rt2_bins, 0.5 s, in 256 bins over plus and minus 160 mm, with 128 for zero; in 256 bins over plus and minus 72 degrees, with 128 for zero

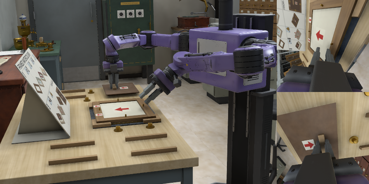R 433 -372 32, 0 0 -100, 95 -33 0, 17. L 483 21 64, 73 -25 -64, -61 21 -77, 22. Camera 1196 1277 463, -46 -85 -25, -87 49 -4

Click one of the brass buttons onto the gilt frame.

0 142 159 152 128 128 128 255 153 183 125 141 165 130 173
